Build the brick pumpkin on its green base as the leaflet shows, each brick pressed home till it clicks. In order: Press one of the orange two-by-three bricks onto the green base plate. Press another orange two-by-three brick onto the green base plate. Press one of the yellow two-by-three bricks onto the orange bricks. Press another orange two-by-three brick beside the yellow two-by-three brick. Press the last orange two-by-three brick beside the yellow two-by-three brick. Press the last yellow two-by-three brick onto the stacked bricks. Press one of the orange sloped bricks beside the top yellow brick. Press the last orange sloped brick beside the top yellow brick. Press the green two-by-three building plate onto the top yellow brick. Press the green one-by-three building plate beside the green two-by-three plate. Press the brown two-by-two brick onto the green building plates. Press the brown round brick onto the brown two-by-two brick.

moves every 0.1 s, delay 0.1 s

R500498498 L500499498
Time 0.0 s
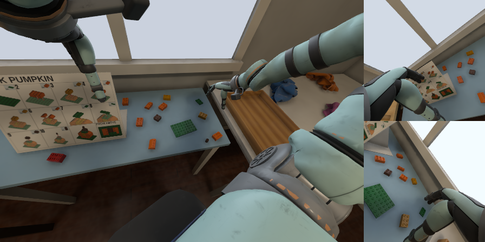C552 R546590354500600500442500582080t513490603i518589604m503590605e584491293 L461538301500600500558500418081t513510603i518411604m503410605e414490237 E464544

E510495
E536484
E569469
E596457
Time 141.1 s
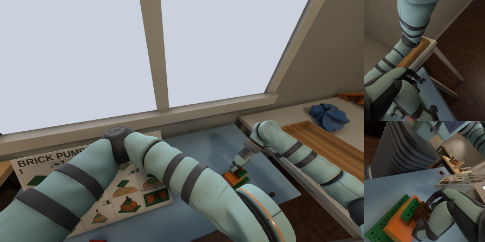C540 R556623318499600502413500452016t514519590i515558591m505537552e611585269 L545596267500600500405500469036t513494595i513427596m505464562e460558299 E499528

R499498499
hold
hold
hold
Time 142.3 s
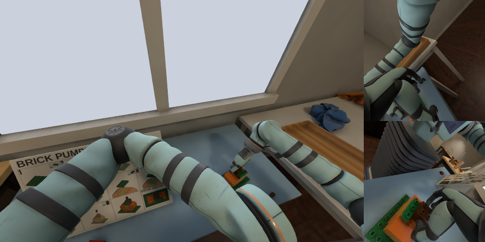C540 R556623317499600502413500451023t514515591i515562592m505537553e611585268 L545596266500600500405500469036t513494595i513427596m505464562e460558298 E499528

Ri499503500m500500505
Ri499501500m500500505
Rm500500504
Rm500500504
Rm500500505
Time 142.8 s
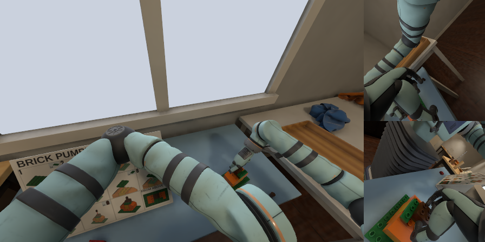C540 R556622318499600502413500452024t514514591i513565591m505536560e611584269 L545596266500600500405500469036t513494595i513427596m505464562e460558299 E499528

Rt499500500m500501506
R499496499m500501506
R499491499m500501506
R500483499500503500500
R501476498500508500500m500500498
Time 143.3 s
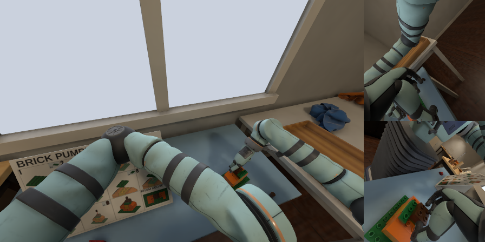C540 R556619317499600502412500453025t513514590i513565591m505537567e612582269 L545596266500600500405500469036t513494595i513427596m505464562e460557298 E499528

R507477495500514500500m500500496
R515484491500521500500
R521490488500525501500
R523494487500526501500e521495463
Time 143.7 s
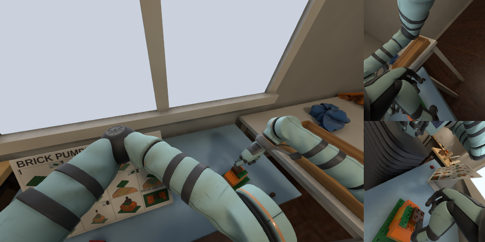C540 R562612314499600502402500481025t513514590i513565591m505537563e620577259 L545596266500600500405500469036t513494595i513427596m505464562e460558298 E499528

R524497487499526500500e518495462
R524498487499526500500
R524499486500526500500
R524499486500526500500
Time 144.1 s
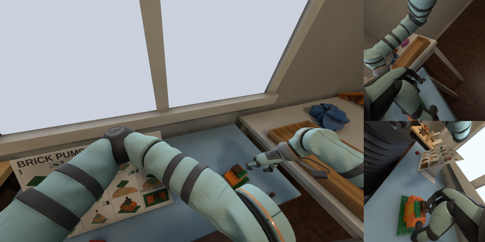C540 R573611309500600502402499521025t513514590i513565591m505537563e628573241 L545596266500600500405500469036t513494595i513427596m505464562e460558299 E499528

R524500487500526500500
R524502487500526500500
R523505487499526500500e503498465
R521509488499526500500e500503468
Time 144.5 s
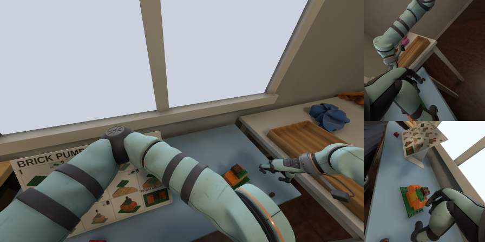C540 R584613304500600501419499558025t513514590i513565591m505537563e631569224 L545596267500600500405500469036t513494595i513427596m505464562e460558299 E499528

R518514489500526500500
R514517491500525500500
R510519494500524500500
R506520496500523500500
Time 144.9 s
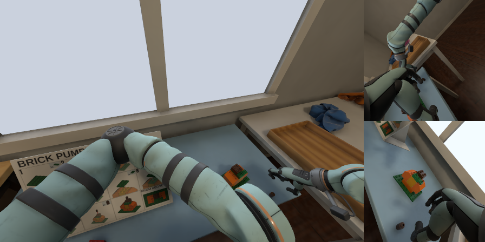C540 R590621301499600501447499585025t513514590i513565591m505537563e630573213 L545596267500600500405500469036t513494595i513427596m505464562e460558299 E499528

R503520497499521500500
R500518498499520500500e492523494
R500515499500518500500
R500512499500517499500
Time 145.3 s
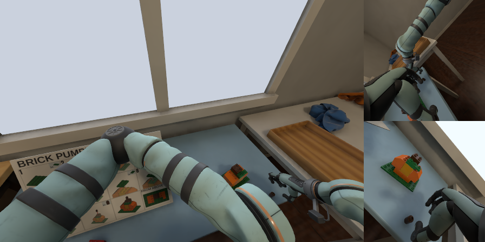C540 R592629300499600500475499597025t513514590i513565591m505537563e627581210 L545596267500600500405500469036t513494595i513427596m505464562e460558299 E499528

R499508499500513499500
hold
hold
R499499499
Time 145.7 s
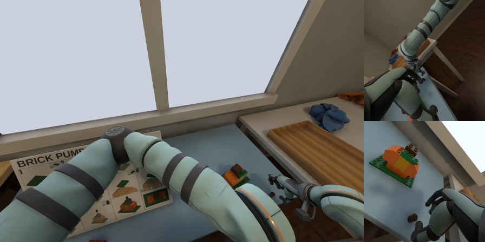C540 R592632300500600500486500599025t513514590i513565591m505537563e625585209 L545596267500600500405500469036t513494595i513427596m505464562e460558299 E499528

hold
R499501499t501505500i501495500
R499507498
R499512497
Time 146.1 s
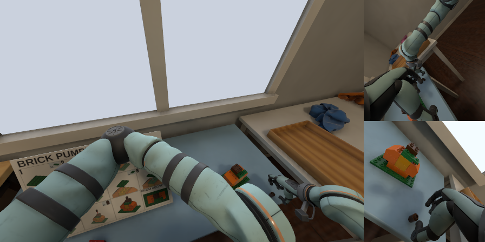C540 R592634300500600500486500599020t514517591i514562592m505537563e624586209 L545596267500600500405500469036t513494595i513427596m505464562e460558299 E499528

R499514497i500495500
R499512498i500495500
R499509499t500501500i500495500
R499505499t500503500i500495500
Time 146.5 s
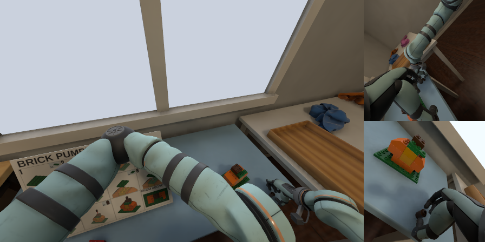C540 R591640299500600500486500599015t514519591i514556592m505537563e622590208 L545596267500600500405500469036t513494595i513427596m505464562e460558299 E499528

Rt500504500i500495500
Rt501504500i501495500
Rt501504500i501495500
Rt501503500i501495500
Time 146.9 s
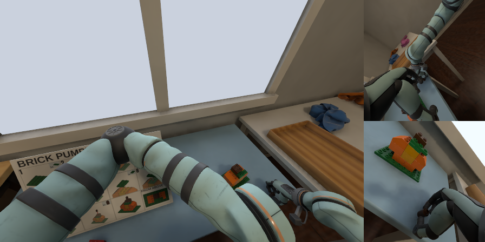C540 R591640299500600500486500599008t515523591i515551592m505537563e622590208 L545596267500600500405500469036t513494595i513427596m505464562e460558299 E499528

Rt500503500i500495500
R499497499t500500499i500499499
R499496499t500502498i501497497m500500498
R499491499499499500500t500505497i501495496m500500497
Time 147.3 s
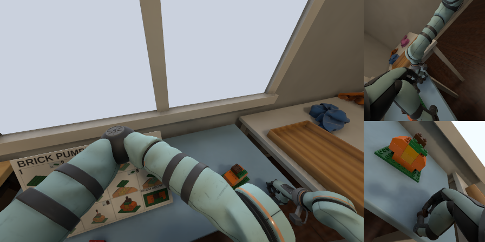C540 R591640299500600500486500599006t515524590i515549591m505537562e622590208 L545596267500600500405500469036t513494595i513427596m505464562e460558299 E499528

R499482499499498500500t500506497
R500470500500497500500t500506498i501494498m500500497
R499459500501495500500i501493497m500500497e513473505
R495454501500493500500e513470509
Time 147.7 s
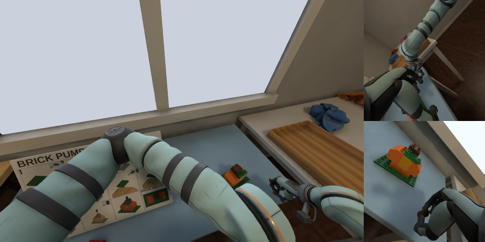C540 R591628299500600500481500598005t515525590i515549592m505537559e627581209 L545596267500600500405500469036t513494595i513427596m505464562e460558299 E499528

R488455505500492500500m500500497e513469517
R479462510500492500500e511473526
R470472515500493500500e507481536
R464482518500493501500m500500498
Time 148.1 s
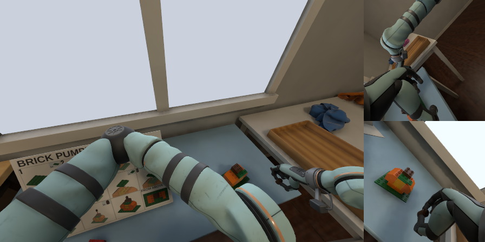C540 R583612304501600500470500595005t515525590i515549592m506537556e631569221 L545596267500600500405500469036t513494595i513427596m505464562e460558299 E499528

R462490518500493501500
R462495518500493500500
R463497518501493500500m500501498
R463499518501493501500e486525539
